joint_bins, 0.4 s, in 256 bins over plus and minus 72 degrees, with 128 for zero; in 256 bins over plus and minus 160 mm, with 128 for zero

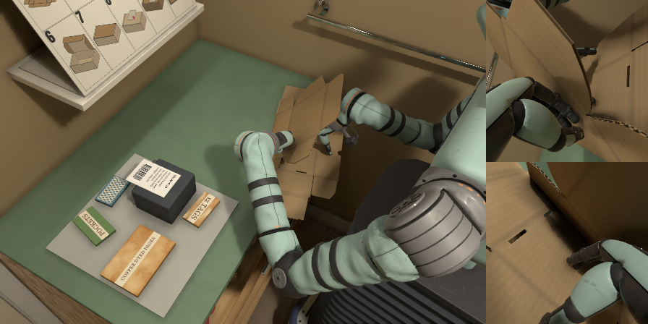R joints 12 15 -28 122 43 -106 48, 382 -93 838, -6 -4 -100, 91 40 -7, 81, tips 13 -10 103, 17 88 105, 3 90 105. L joints 30 17 -25 98 92 -84 -50, 442 -1 883, 32 -33 -89, 29 93 -24, 5, tips 13 -30 104, 18 -47 105, 4 -49 105. Torso joints 279. Base. Camera 97 638 1695, 37 -51 -77, -79 -62 3

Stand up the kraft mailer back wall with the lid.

128 128 128 128 128 128 128 255 128 128 128 128 128 128 128 128 128 126 127 137 121 142 132 126 31 128 128 128 128 128 128 128 128 128 128 128 128 128
